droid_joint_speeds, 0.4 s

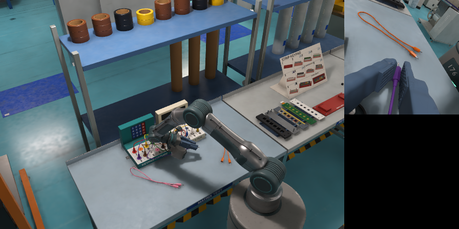R joints -19 58 82 -34 95 -35, 517 23 81, -46 -75 -46, -88 43 18, 10. Torso joints 204. Base. Camera -483 817 1347, 65 -42 -63, -56 -82 -3

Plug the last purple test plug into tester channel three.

[0.36, -0.23, -0.41, 0.66, 0.33, 0.11, 1.00, 0.000, 0.000, 0.000, 0.000]
